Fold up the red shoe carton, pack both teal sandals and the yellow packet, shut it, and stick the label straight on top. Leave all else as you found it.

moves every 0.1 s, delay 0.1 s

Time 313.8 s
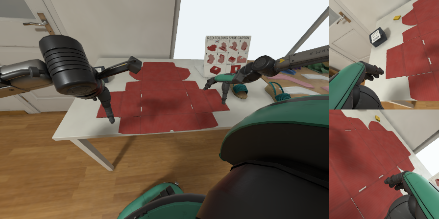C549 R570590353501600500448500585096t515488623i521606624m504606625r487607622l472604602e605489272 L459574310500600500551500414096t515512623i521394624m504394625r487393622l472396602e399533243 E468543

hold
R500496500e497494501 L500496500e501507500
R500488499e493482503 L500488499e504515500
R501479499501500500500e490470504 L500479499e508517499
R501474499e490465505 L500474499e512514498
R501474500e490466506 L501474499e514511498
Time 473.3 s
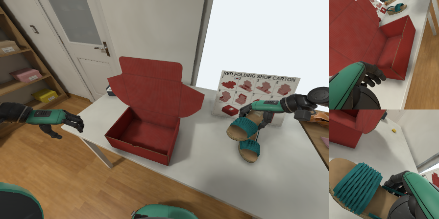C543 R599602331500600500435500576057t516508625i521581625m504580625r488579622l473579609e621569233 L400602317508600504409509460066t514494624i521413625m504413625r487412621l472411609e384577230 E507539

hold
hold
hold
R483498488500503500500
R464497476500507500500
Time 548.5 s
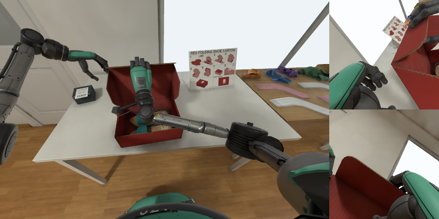C547 R472565363479528594493404527047t515516625i521578626m504578625r487578622l473577609e567583291 L427572371530595506435525428046t515484624i521423626m504422625r487422622l472420609e405558275 E491543

R503509498480498497500l500497500e507496502
R502511501479499496500i499498499l500497500
R501511506479500495500i499496499m500496500r500498499l500498500
R499513511479500495500i499495499r500497499l499500500
R498515518480500495500i499493499m499494500l500504500
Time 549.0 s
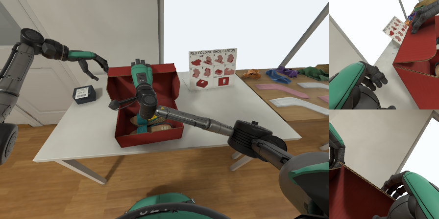C546 R473568362480557580486418555051t515516625i521581625m504583626r487579621l473575610e568581294 L427572371530595507435525428046t515484624i521423626m504422625r487422622l472420609e405558275 E491543

R497518523483500496500m499491500r500497500l500505500
R497521525487500497500i500493500m500488499
R497520522491501498500i500494500m500484498r500500501e493495505
R500504506496501499500i501500501m500487498r500501500e499495503
R503488487500500500500i500503500m500490498e504497501
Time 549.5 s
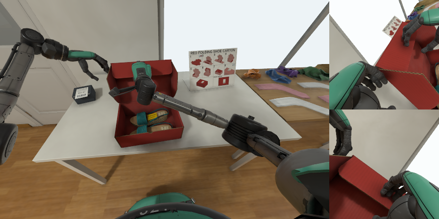C547 R471574370483570569483429568043t515516625i521574625m504575625r487577622l473580610e564578296 L427572371530595506435525428046t515484624i521423626m504422625r487422622l472420609e405558274 E491543

R505479475e507499499
R506480473i500502500m501498500e505500500
R504487483m500501501e502500500
R502496494499501500500m500503501e501500500
Rm500503501
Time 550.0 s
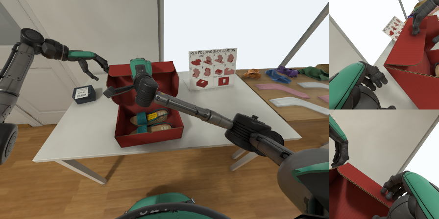C547 R473566360482569570483428567043t515516625i521577625m504572625r487578621l473580610e566578296 L427572371530595506435525428046t515484624i521423626m504422625r487422622l472420609e405558275 E491543

Rm500503501
R500500501500500500500m500503501
Rm500503500 L510500502
L526501507
R501502496m500502500 L536502504
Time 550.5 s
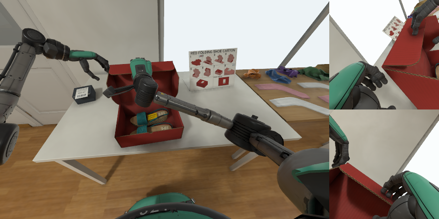C547 R473567361483569570483428567046t515516625i521577625m504577625r487578621l473580610e566578296 L432572372530595506435525428046t515484624i521423626m504422625r487422622l472420609e406559276 E491543

R502504489 L534501494
R504506481 L524500480499500501500
R505509473m500499500 L514499468499500502500
R505513468e509510491 L509501463498501502500e480514476
R506517466e509511490 L507504465498501502500e481511476
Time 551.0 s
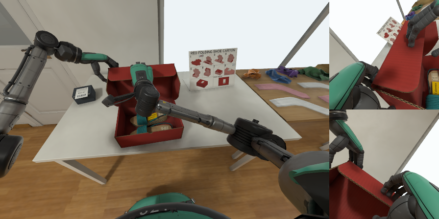C547 R475570350482569570483427567046t515516625i521578625m504578625r487578621l473580610e569581293 L443572362528596505435523428047t515484624i520421626m504422625r487422622l472420609e402566268 E491543

R506520466m500499501e509512488 L507506468497501502500
R507521466e509512486 L506507469497501502500i501502499
R505518473e507510489 L505506475497502501500
R503510486 L503504487
Li501502500
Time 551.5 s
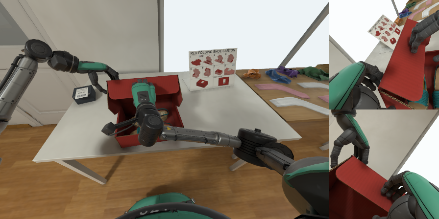C547 R477577336482569570483427567046t515516625i521578625m504578626r487578621l473580610e573586288 L445575349525597502433519428047t515484624i521422625m504422625r487422622l472420609e396570260 E491543

Li501502500
hold
Li501502500
hold
R501505497 L501502496500500501500i500503500
R502514486 L503507486499500502500
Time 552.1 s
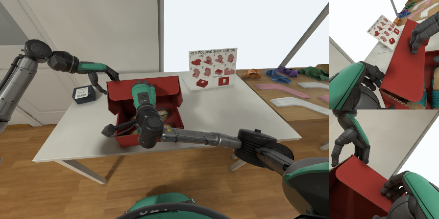C547 R478578335482569570483428567046t515516625i521578625m504577626r487578621l473580610e573586287 L445575348525597501433518428046t515484624i522423625m504422625r487422622l472420609e396570259 E491543

R504524477 L504513477498501502500
R504531475 L504516473497501502500
R504533478m500499500e508509486 L504518475497501502500i500501500
R503535481e508508487 L504520477497501502500
R503537484e507508487 L504522478497501502500i500501500
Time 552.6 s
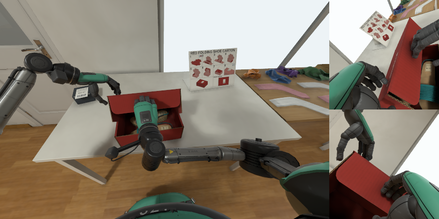C547 R479592324482569570483427567046t515516625i521577625m504576625r487578621l473580610e576591281 L447583336521598497432513428046t515484624i521423625m504422625r487422622l472420609e392573250 E491543

R502539487e506508486 L504523479497501503500i500501500
R502539489m500501500e505507487 L504525481497501503500i500501500
R502539491e504506488 L504526483i500502500
R502535494m500503500e502506491 L503524485498501502500i500502500
R501521499 L501514492i500503500
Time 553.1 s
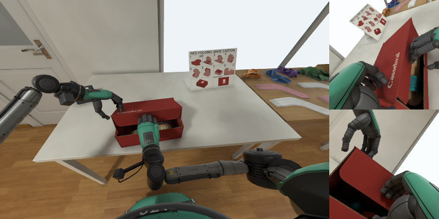C547 R481610318482569570483427567044t515516625i521577625m504574625r487578621l473580610e579595274 L449595327518598494430508429047t515484624i521422625m504422625r487422622l472420609e389575242 E491543

Rm500505501 L500506498i500503500
L500501500499500500500
Rm500506501
L500501500
R501504500500499500500m500506501 L501508497499499501500
R503510498500497500500m500506501 L503516492499498502500i501503500
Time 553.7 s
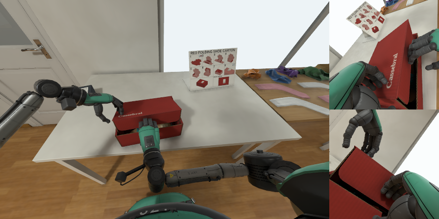C547 R481612317482569570483428567045t515516625i521577625m504575625r487578621l473580610e579595273 L449596326517598493431507428047t515484624i520422625m504422625r487422622l472420609e389575241 E491543

R504512494500497500500m500507501 L503522489498497502500
R505509490500497500500 L503522490498498502500
R505504487m500508501 L503523492498499502500
R504500485 L502522494498500502500
R502496488m500499500 L501521497498501501500i500501500
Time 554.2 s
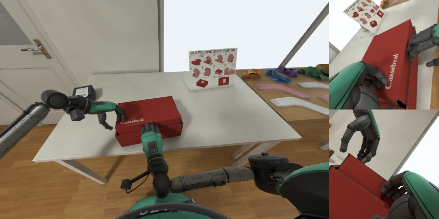C547 R483616312479569569480428566048t515516625i521577625m504582626r487578621l473580610e583595270 L450606322515599491433503426046t515484624i521425625m504422625r487422622l472420609e388577236 E491543

R502495493m500496500 L500522498i500498500m500501500
R501494497m500495500 L500522498499500501500
R500493498 L500522498499500502500
R500491500e499497505 L501515499
R499490503 L499513498
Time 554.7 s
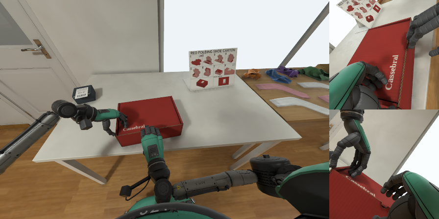C547 R483613309479569569480428566046t515516625i521577625m504577626r487578621l473580610e583595271 L450615321513599491433502426047t515485624i521423625m504424624r488424621l472420609e389579235 E491543

R498488507 L499503498t500498501m500499502r500498501
R497487510 L499489498496500500500m500498502
R498486510 L500476499
R498485509 L500466500
R499489505 L501474499m500501500
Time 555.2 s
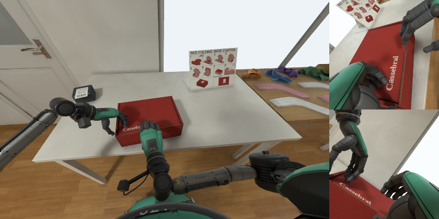C547 R483607312480569569480428567046t515516625i521577625m504577626r487578621l473580610e583594273 L451609320513599489432500426046t515483625i521423625m504422626r488422622l472420609e389577236 E491543

R500495502
Lt500501500r500501500
hold
hold
Li500499500
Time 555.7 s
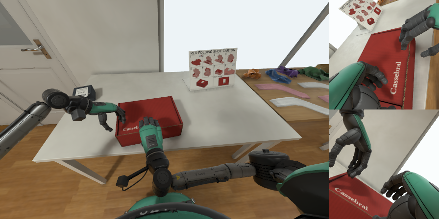C547 R483605313479569569480428566046t515516625i521577625m504577626r487578621l473580610e582594273 L450604320513598488432500426046t515484625i521423625m504423626r488422622l472420609e388576237 E491543

L500499500t500505500i500493501m500497500r500503499
Lt500515501i501483502m500488501r501521490l502512498
Lt500523499i502480500m501478500r502535470l505531487
Lt500523498i502483498m502476499r502532453l507539466
Li501487497m502483499r502516460l504526455
hold
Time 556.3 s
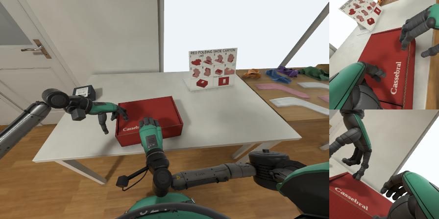C547 R483605313480569569480428566046t515516625i521577625m504577626r487578621l473580610e582594273 L450604320513598488432500426094t515509624i523400626m506399626r490460582l478458586e388576237 E491543

Ll500501487
Lr500499495l501500495
R505499504499498499500t500505500i500495500m500495500r500496500l500497500 L497499503502498500500t500491501i500504501m500504499
R518498513496492495500m500494500r500490500l500492500 L490497512506492500500t500486501i500510501m500509499
R531496522493487492500t500505500i500495500m500494500r500495500l500491500e549462509 L484496520510487500500t500485501i500512501m500511500
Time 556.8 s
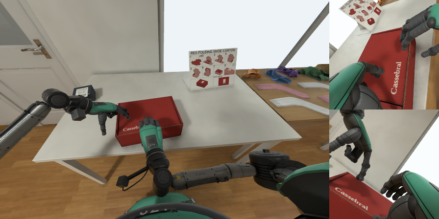C547 R484605314479570568478429567041t515518625i521575625m504575626r487576621l473578610e587591274 L450604321513599490434501425095t515507624i523397625m506397625r490460567l479461560e388576237 E491543

R537495525491485491500t500505500i500495500m500494500r500495500l500497500e555451507 L482495524512485500500t500487500i500512500m500513500
R537495525491485490500t500505500i500495500l500497500e551448502 L482495524512485500500t500487500i500512500m500513500
R536496525491485490500t500502500i500499500m500499500r500497500e545447496 L481495524513485500500t500486500i500512500m500512500
R536495525492485490500t500505499i500497499m500498499e539448492 L481496524513485500500t500486500i500512500m500512500
R536495525492485491500t500502500i500499500m500499500e533451489 L481496524513485501500t500489500i500512500m500512500
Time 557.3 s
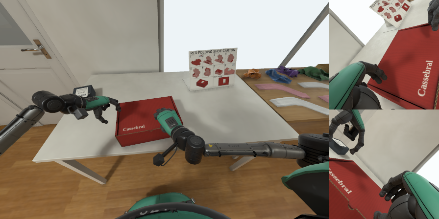C547 R502604326477583551450445567029t515525625i521569625m504568626r487568621l473570610e611565275 L440602334513598514455518412053t515485624i523417625m506416625r490460566l479461560e387576232 E491543

R536496524491485491500m500499500e525455489 L482496524512485501500t500492500i500512500m500512500
R536496525491485490500 L483496525512485500500t500499500i500505500m500505500
R535495524491486491500 L483496524512485500500t500498500i500505500m500505500
R531496522492487492500 L484497522511486500500t500497499m500502499
R528496520493488493500 L485497519510488501500t500501500i500501500m500501500
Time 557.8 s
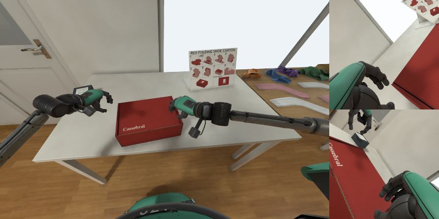C547 R520602338481593533426465558026t515526625i521567625m504567626r487568621l473570610e620546270 L431599348506593536479537409032t515476624i523430626m506429625r490460566l479461560e391582232 E491543

R528497520493489492500 L486497519510488501500t500497500i500502500m500502500
R529497520492488492500 L486497520510487500500t500501501i501500500m500499501
R529497520492487492500 L486498521510487500500t500497500i500502500m500501500
R530496522492486492500 L484497523511486500500t500501500i500499500
R532496523492485491500 L483497525512485501500
